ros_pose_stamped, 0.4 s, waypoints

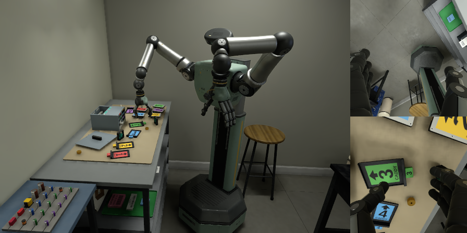R 389 -390 80, -9 4 -100, -90 42 10, 75, tips 0 -45 145, 23 45 147, 0 47 147, -23 45 147. L 495 342 330, 0 0 -100, 0 -100 0, 126, tips 0 76 145, 23 -74 147, 0 -74 147, -23 -74 147. Base. Camera 1251 908 718, -62 -68 -39, -75 66 2
right_pose: {position: {x: 0.3888, y: -0.3905, z: 0.0804}, orientation: {x: 0.538, y: -0.842, z: -0.041, w: 0.027}}
right_gripper: {position: 0.0747}
right_thumb: {thumb_x: 0.0000, thumb_y: -0.0453, thumb_z: 0.1452}
right_index: {index_x: 0.0230, index_y: 0.0450, index_z: 0.1468}
right_middle: {middle_x: 0.0000, middle_y: 0.0471, middle_z: 0.1471}
right_ring: {ring_x: -0.0230, ring_y: 0.0446, ring_z: 0.1467}
left_pose: {position: {x: 0.4952, y: 0.3417, z: 0.3296}, orientation: {x: -1.000, y: 0.000, z: 0.001, w: 0.000}}
left_gripper: {position: 0.1261}
left_thumb: {thumb_x: 0.0000, thumb_y: 0.0757, thumb_z: 0.1449}
left_index: {index_x: 0.0230, index_y: -0.0741, index_z: 0.1465}
left_middle: {middle_x: 0.0000, middle_y: -0.0741, middle_z: 0.1465}
left_ring: {ring_x: -0.0230, ring_y: -0.0741, ring_z: 0.1465}
base: {forward: 0.0000, left: 0.0000, turn_left: 0.000}

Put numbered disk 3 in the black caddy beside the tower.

right_pose: {position: {x: 0.3877, y: -0.3921, z: 0.0801}, orientation: {x: 0.538, y: -0.842, z: -0.041, w: 0.027}}
right_gripper: {position: 0.0813}
right_thumb: {thumb_x: 0.0000, thumb_y: -0.0505, thumb_z: 0.1451}
right_index: {index_x: 0.0230, index_y: 0.0489, index_z: 0.1469}
right_middle: {middle_x: 0.0000, middle_y: 0.0491, middle_z: 0.1471}
right_ring: {ring_x: -0.0230, ring_y: 0.0486, ring_z: 0.1469}
left_pose: {position: {x: 0.4937, y: 0.3396, z: 0.3308}, orientation: {x: -1.000, y: 0.000, z: 0.000, w: 0.000}}
base: {forward: 0.0235, left: 0.0304, turn_left: 0.040}
